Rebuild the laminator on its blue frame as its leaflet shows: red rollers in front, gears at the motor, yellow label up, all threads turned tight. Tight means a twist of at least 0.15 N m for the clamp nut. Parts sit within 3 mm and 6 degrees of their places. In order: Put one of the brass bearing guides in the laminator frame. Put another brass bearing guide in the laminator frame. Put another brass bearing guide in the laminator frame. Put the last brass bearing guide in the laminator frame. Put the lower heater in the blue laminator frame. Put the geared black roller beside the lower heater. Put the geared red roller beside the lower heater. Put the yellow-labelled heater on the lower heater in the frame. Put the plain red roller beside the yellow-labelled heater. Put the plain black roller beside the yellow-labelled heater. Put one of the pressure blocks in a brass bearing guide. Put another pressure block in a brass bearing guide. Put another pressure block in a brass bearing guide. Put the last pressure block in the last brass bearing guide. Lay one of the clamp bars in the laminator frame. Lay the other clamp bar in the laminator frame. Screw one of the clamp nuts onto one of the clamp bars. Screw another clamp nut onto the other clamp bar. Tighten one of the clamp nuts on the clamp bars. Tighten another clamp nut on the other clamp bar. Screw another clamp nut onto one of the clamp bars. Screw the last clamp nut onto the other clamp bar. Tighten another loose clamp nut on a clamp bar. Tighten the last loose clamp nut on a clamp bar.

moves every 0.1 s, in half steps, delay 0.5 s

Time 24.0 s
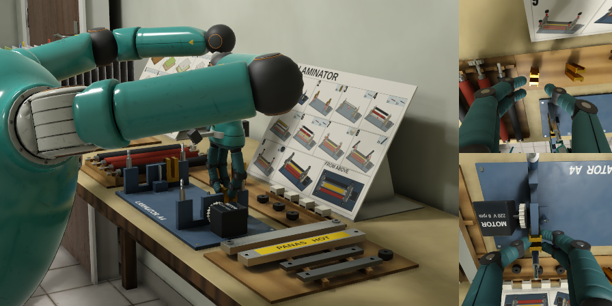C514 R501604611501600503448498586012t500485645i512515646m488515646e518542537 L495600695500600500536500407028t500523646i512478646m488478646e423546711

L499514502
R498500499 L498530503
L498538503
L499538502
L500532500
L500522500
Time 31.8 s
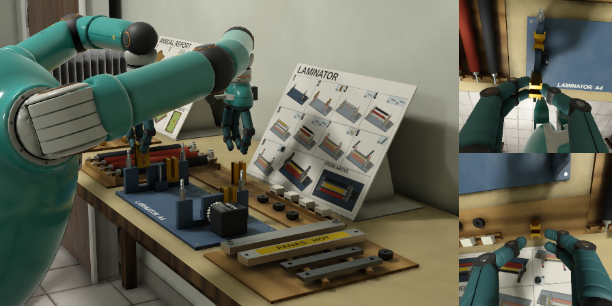C514 R507598675500600500457500590028t500477645i512522647m488522646e492545602 L453595661498600502551503414013t500515645i512485646m488485646e407539717

L500498500
L500496500
hold
L502496501497500501500
hold
L500500500
L497504498
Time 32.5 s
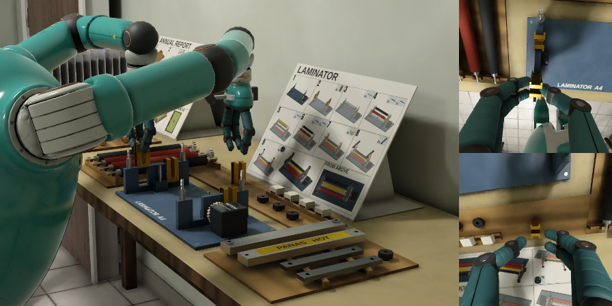C514 R507598675500600500457500590028t500477645i512522647m488522646e492545602 L453595661498600502551503414013t500515645i512485646m488485646e407539717

L497506498
L498506499
L500508500
L500510500t500490496i500507498m500509497
L500512500
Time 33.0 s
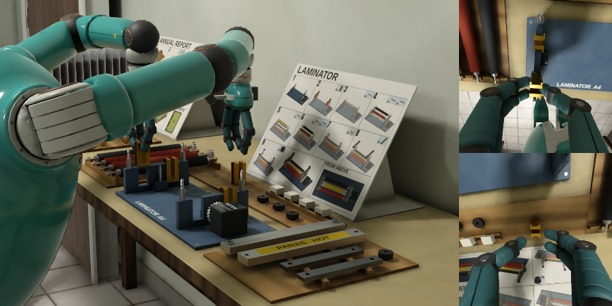C514 R507598675500600500457500590028t500477645i512522647m488522646e492545602 L453594661497600501551502414013t500515645i512485646m488485646e407539717

L500510500
L500510500
L500510500
L500512500
L500512500i500507497
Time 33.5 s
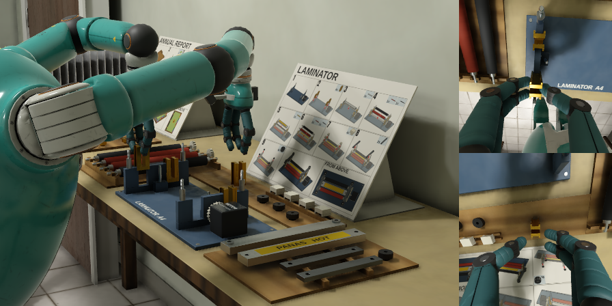C514 R507598675500600500457500590028t500477645i512522647m488522646e492545602 L453597661497600501551502414013t500515645i512485646m488485646e407540718

L500510500
L500508500
L500510500
L500510500
L500510500
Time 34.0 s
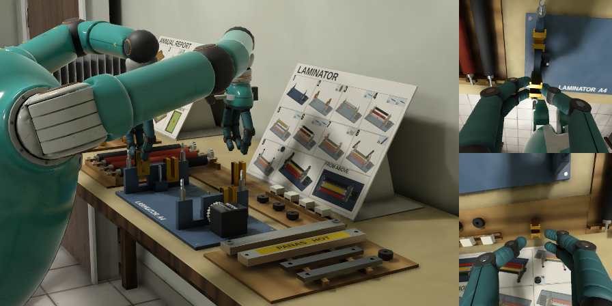C514 R507598675500600500457500590028t500477645i512522647m488522646e492545602 L453600661497600501551502414013t500515645i512485646m488485646e407541718

L500510500
L500510500
L500510500
L500512500
L500510500
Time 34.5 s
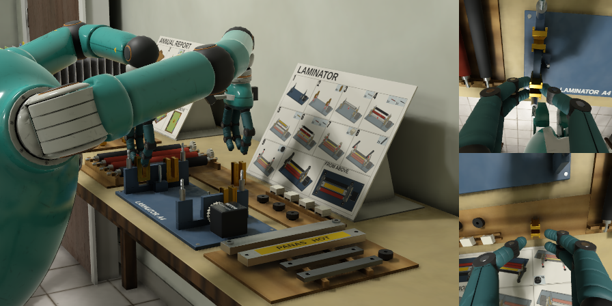C514 R507598675500600500457500590028t500477645i512522647m488522646e492545602 L453603661497600501551502414013t500515645i512485646m488485646e408543718

L500500500
hold
L500500500
hold
hold
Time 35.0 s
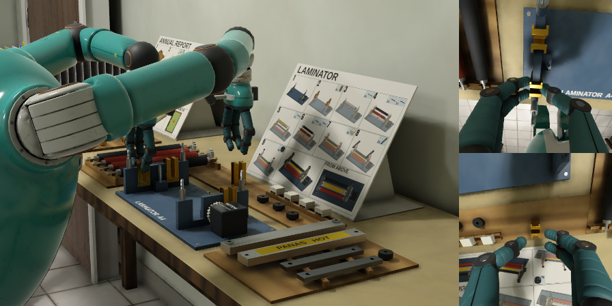C514 R507598675500600500457500590028t500477645i512522647m488522646e492545602 L453606661497600501551502414013t500515645i512485646m488485646e408545718

hold
R500502500 Lt500489496i500508497m500510496
R498514499
R497528498500502500500
R497538498
R498540499500502500500
R500534500
R497522501
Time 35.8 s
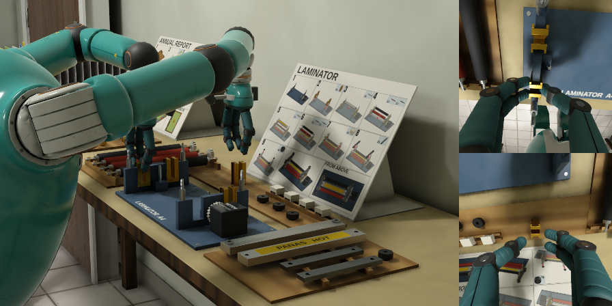C514 R507599675500600500457500590028t500477645i512522647m488522646e493546602 L453606661497600501551502414013t500515645i512485646m488485646e408545718

R498510499
R500502500
hold
hold
R500500500t500504500i500496500m500496500 Lt500492497i500506498m500508497
